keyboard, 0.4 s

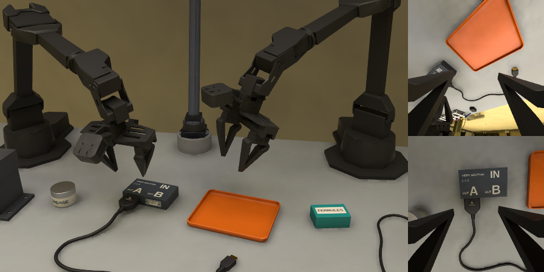R -168 404 753, 7 98 19, 93 0 -36, 66. L 50 368 728, -34 93 -11, 46 7 -88, 66. Camera 503, -1 40 92, 100 2 0

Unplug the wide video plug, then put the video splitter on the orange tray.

R> f9 L> a32 r1 w20 k5 e15 j5
